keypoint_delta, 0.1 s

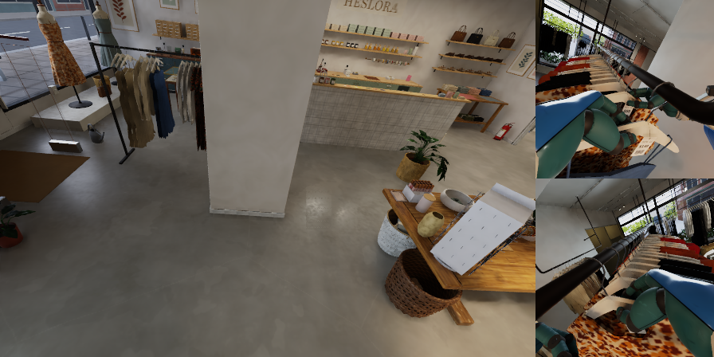R 277 306 -1348, 2 42 -91, -100 0 -2, 8, tips 16 44 119, 21 66 124, 4 68 123. L 374 308 -1391, -1 42 91, 100 0 1, 3, tips 15 -35 123, 22 -53 124, 5 -53 125. Base. Camera 2126, 7 61 79, 99 -11 0

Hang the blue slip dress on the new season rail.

R502500500491499500507499501t503520491i499480493m500492498 L503499501493501499502501499t504469484i497520489m500512494 B500500500
